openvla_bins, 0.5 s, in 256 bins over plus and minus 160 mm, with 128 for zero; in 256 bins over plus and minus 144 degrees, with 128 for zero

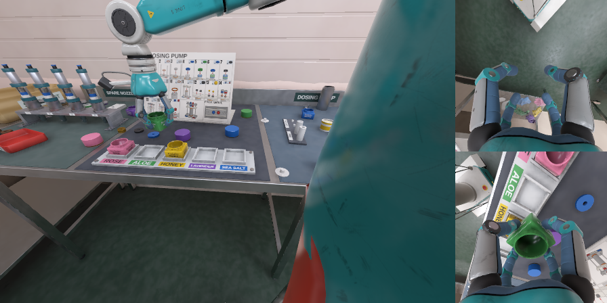R -201 -89 438, 0 82 57, 34 -53 78, 48, tips 0 -31 123, 31 0 123, 0 30 123, -30 0 123. L -336 187 -12, -1 82 57, 81 34 -48, 59, tips 0 36 123, 36 0 123, 0 -36 123, -36 0 123. Base. Head -54 34. Camera 284, 0 -82 -57

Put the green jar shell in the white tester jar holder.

98 162 137 128 119 122 67 128 128 128 128 128 128 128 128 128 128 128 128 128 128 128 128 128 128 121 128 128 128 128 128 128 128 128 128 128 128 128 128 128 128 128 128
